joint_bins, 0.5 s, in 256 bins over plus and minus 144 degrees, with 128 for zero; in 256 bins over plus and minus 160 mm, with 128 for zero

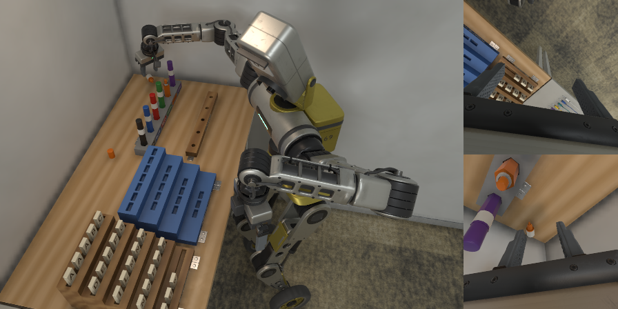R joints 106 92 -104 83 -105 84 -120, 364 -642 145, 10 -27 -96, 93 36 0, 50. L joints 12 125 15 113 134 -98 28, 290 342 361, 0 0 -100, 0 100 0, 110. Torso joints 432. Base. Camera 498 795 1159, -22 -63 -74, -94 33 0

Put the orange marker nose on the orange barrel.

124 120 113 105 135 108 125 116 128 128 128 128 128 128 128 255 128 128 128 128
